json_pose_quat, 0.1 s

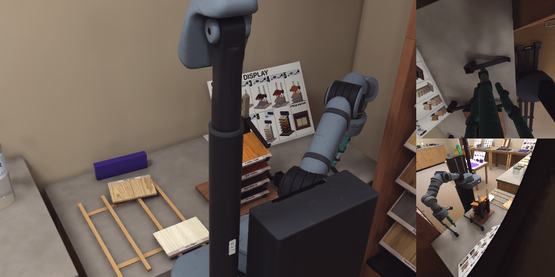R 402 -569 99, 24 3 -97, -83 -51 -22, 50. Base. Camera -567 495 1037, 73 -43 -53, -51 -86 0
{"arm": {"position": [0.402, -0.569, 0.099], "rotation": [0.071, -0.864, 0.489, -0.099], "gripper": 0.050}, "base": [0.000, 0.000, 0.000]}

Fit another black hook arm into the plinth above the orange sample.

{"arm": {"position": [0.401, -0.590, 0.081], "rotation": [0.066, -0.863, 0.490, -0.105]}}
